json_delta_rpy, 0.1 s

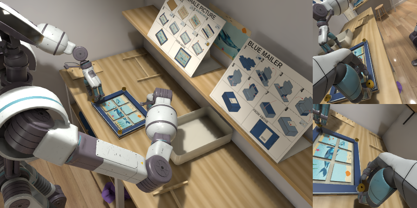R 658 107 80, 0 0 -100, 35 94 0, 36, tips 21 30 153, 33 86 155, 9 87 155. L 433 380 82, 0 0 -100, -30 95 0, 36, tips 21 -30 153, 33 -87 154, 9 -86 154. Base. Camera -25 -972 1342, 40 61 -68, 86 -51 5

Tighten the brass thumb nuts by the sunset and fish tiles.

{"right": {"grip": 0.31}, "left": {"position": {"x": -0.5, "y": 0.0, "z": 0.0}, "rotation": {"roll": 0.1, "pitch": -0.2, "yaw": 0.2}}}
